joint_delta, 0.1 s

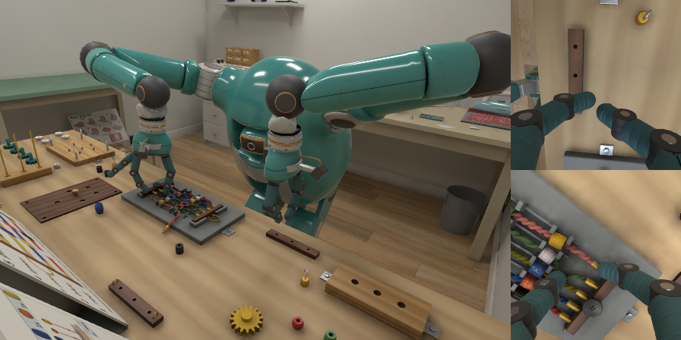R joints 123 61 -84 123 95 -86 138, 430 -113 52, 7 -8 -99, 64 -76 11, 77, tips 0 -38 153, 12 9 147, -12 104 128. L joints 151 90 -115 131 -68 77 62, 382 243 93, -7 0 -100, 100 0 -7, 48, tips 0 9 145, 12 -9 146, -12 -103 128. Torso joints 354. Base. Camera 851 517 434, -73 -54 -42, -60 80 4

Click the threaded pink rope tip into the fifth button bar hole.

R511503512498519490496513t500487499i500499500m500500500 L499499500499500499500501t500500500i500500500m500500500 B500500500
